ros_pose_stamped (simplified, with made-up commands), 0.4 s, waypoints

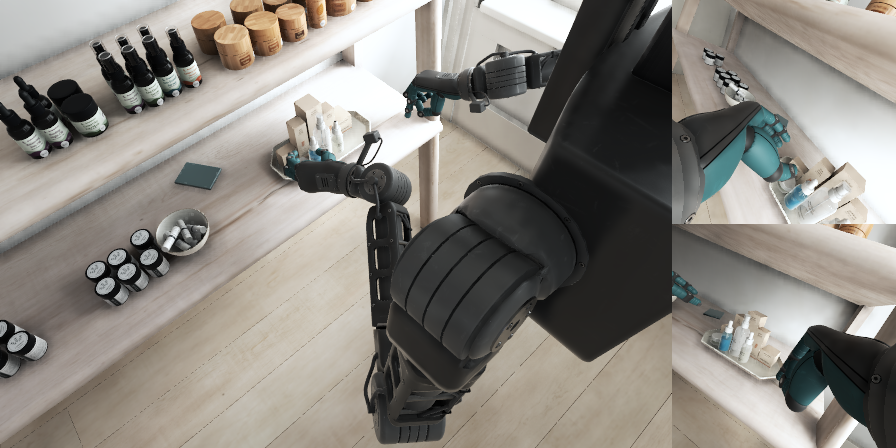R 455 -155 592, 32 29 -90, 91 17 38, 0, tips 21 44 80, 17 48 125, 6 43 75, -10 40 66. L 499 107 613, 82 -37 -43, -42 -91 0, 36, tips 15 -21 125, 24 -72 125, 6 -72 125, -10 -40 66. Base. Camera -22 420 1258, 45 -32 -83, -65 -76 -6
right_pose: {position: {x: 0.4551, y: -0.1555, z: 0.5916}, orientation: {x: 0.607, y: 0.763, z: 0.220, w: 0.037}}
right_gripper: {position: 0.0000}
right_thumb: {thumb_x: 0.0211, thumb_y: 0.0438, thumb_z: 0.0803}
right_index: {index_x: 0.0174, index_y: 0.0479, index_z: 0.1245}
right_middle: {middle_x: 0.0060, middle_y: 0.0434, middle_z: 0.0747}
right_ring: {ring_x: -0.0102, ring_y: 0.0401, ring_z: 0.0662}
left_pose: {position: {x: 0.4995, y: 0.1068, z: 0.6130}, orientation: {x: 0.826, y: -0.181, z: 0.521, w: 0.112}}
left_gripper: {position: 0.0359}
left_thumb: {thumb_x: 0.0148, thumb_y: -0.0214, thumb_z: 0.1245}
left_index: {index_x: 0.0236, index_y: -0.0724, index_z: 0.1251}
left_middle: {middle_x: 0.0064, middle_y: -0.0723, middle_z: 0.1252}
left_ring: {ring_x: -0.0101, ring_y: -0.0402, ring_z: 0.0661}
base: {forward: 0.0000, left: 0.0000, turn_left: 0.000}

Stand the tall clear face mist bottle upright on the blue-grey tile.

right_pose: {position: {x: 0.4495, y: -0.1559, z: 0.5936}, orientation: {x: 0.606, y: 0.764, z: 0.220, w: 0.035}}
right_thumb: {thumb_x: 0.0211, thumb_y: 0.0444, thumb_z: 0.0803}
right_index: {index_x: 0.0176, index_y: 0.0481, index_z: 0.1245}
right_middle: {middle_x: 0.0066, middle_y: 0.0433, middle_z: 0.0747}
left_pose: {position: {x: 0.5256, y: 0.0450, z: 0.6180}, orientation: {x: 0.811, y: -0.148, z: 0.556, w: 0.103}}
left_gripper: {position: 0.0357}
left_thumb: {thumb_x: 0.0146, thumb_y: -0.0215, thumb_z: 0.1246}
left_middle: {middle_x: 0.0063, middle_y: -0.0727, middle_z: 0.1254}
left_ring: {ring_x: -0.0104, ring_y: -0.0401, ring_z: 0.0656}
base: {forward: -0.0005, left: 0.0000, turn_left: 0.000}
